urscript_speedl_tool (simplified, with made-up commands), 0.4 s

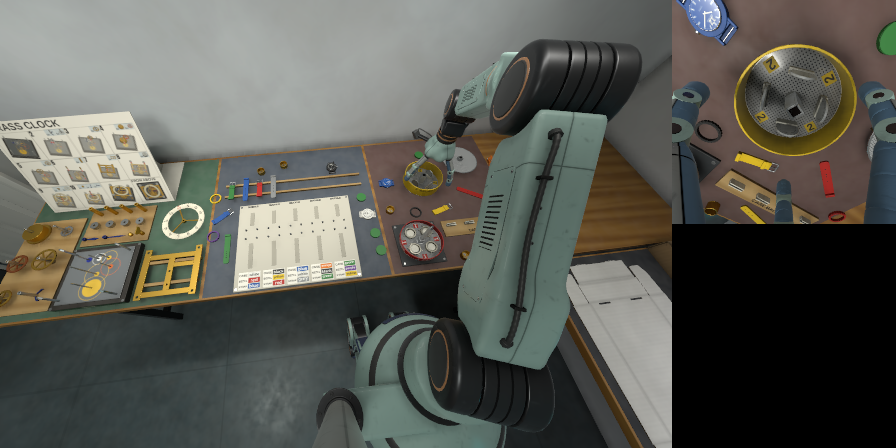R 330 631 536, 0 100 -1, 94 0 35, 142, tips 0 -82 146, 71 41 146, -71 41 146. Base. Head -6 63. Camera 1510, 0 89 46, 100 0 0

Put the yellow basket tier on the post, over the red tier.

speedl(in_tool([0.020, 0.013, 0.020, 0.00, 0.00, 0.00]), a=5)
rq_move(0)
set_thumb([0.000, 0.000, 0.000])
set_index([0.000, 0.000, 0.000])
set_middle([0.000, 0.000, 0.000])
set_base([0.000, 0.000, 0.000])
set_head([0.00, 0.00])
